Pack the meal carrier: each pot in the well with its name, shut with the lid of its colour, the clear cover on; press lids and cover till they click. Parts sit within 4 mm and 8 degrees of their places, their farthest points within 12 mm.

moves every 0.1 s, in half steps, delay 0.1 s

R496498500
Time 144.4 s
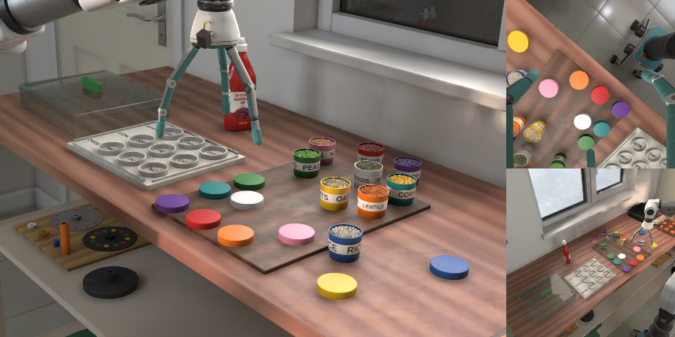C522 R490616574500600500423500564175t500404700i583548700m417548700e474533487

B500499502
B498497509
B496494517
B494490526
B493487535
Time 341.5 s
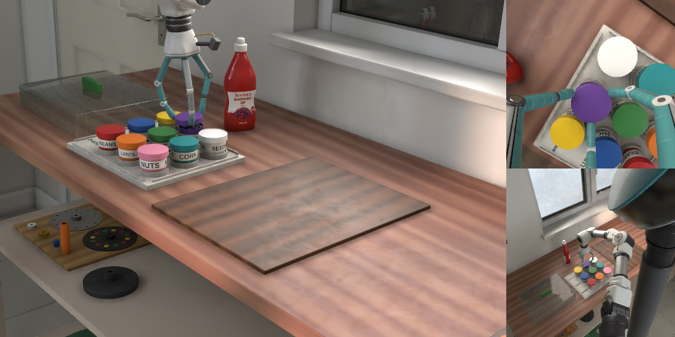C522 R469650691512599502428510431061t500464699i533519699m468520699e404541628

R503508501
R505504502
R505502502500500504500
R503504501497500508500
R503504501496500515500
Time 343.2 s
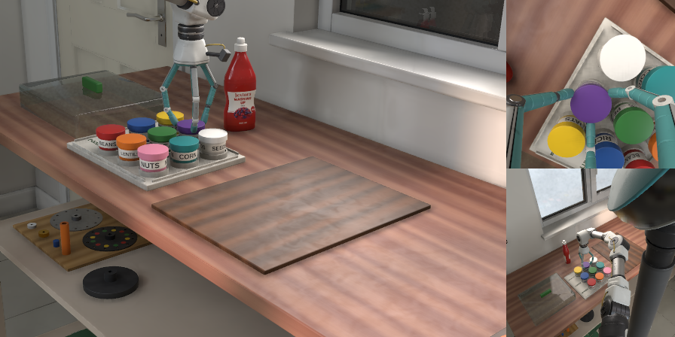C522 R470654691499600499428499431064t500462699i533520699m467519699e407551634

Rt500498500i501501500m498501500
R497498499t500498500i502501500m498501500
R497494499t500494500i505503500m495503500
R497484499
R496474497
R496468497i501500500
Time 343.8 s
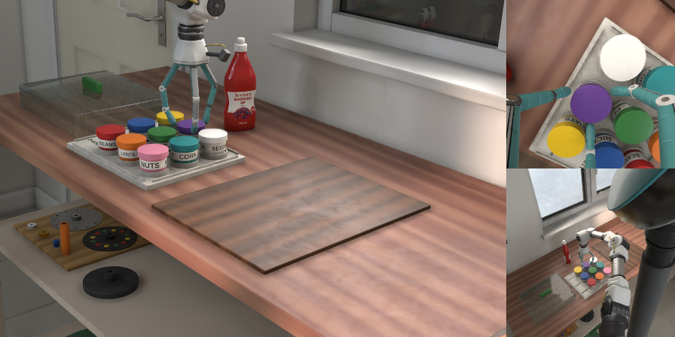C522 R470653691499600499428499431076t500456699i538523699m462522699e407550634

R496468497502500499500
R496476497
R497486499502500499500
hold
hold
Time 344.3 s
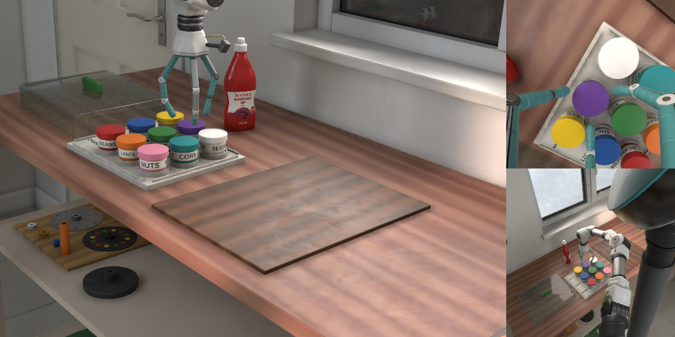C522 R470649691500600500428500431076t500456699i539522699m461522699e406548633

hold
R496498497t500503500i498499500m502499500
R496498495t500508500i493496500m507496500
Rt500512500i490494500m510494500
Rt500512500i490494500m510494500
Rt500512500i490494500m510494500
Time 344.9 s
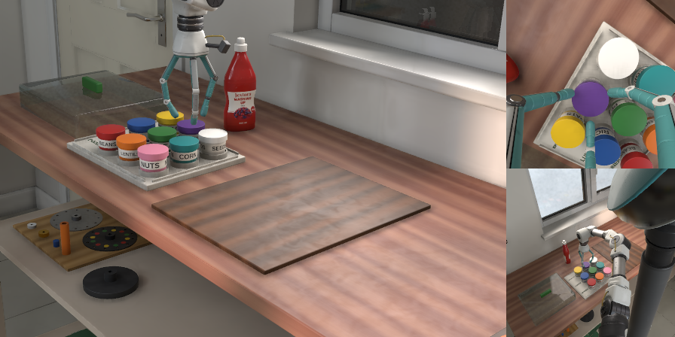C522 R470649691500600500428500431053t500468699i529517699m471517699e406548633

Rt500512500i490494500m510494500
Rt500510500i490494500m510494500
Rt500505500i496498500m504498500
Rt500502500i496498500m504498500
R496498497t500505499i494497498m506497498
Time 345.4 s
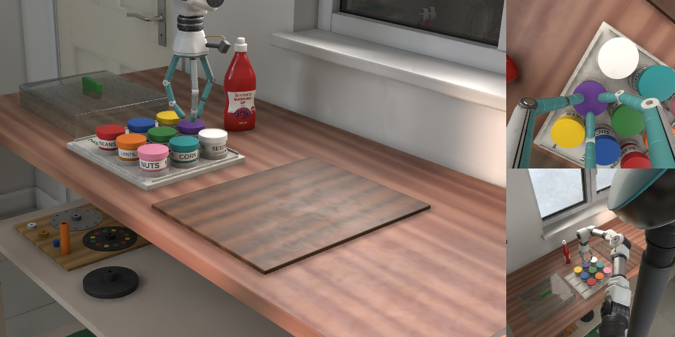C522 R470649691500600500428500431027t500481699i518510699m482510699e406548633

R496518497t500501500i498499500m502499500
R496540500
R496548500
R496538500t500498501
R496538500
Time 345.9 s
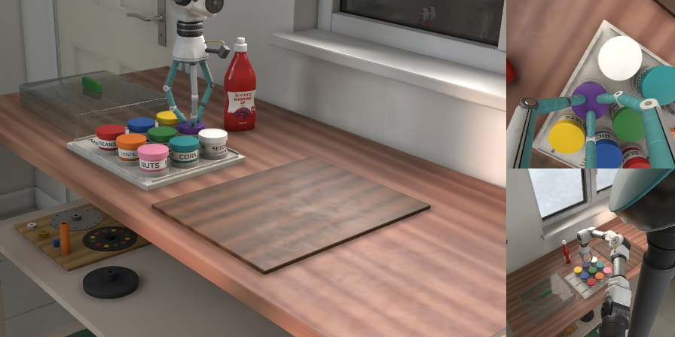C522 R470652691501600500427501431021t500483699i515509698m485509698e407550633

Rt500500501i499500501m500500501
R496512500t500505499i494497499m506497499
R499482498t500509498i488494497m511493497e502508499
R519468475t500511497i487493496m513493496
R544460443t500495502i506503503m493504503
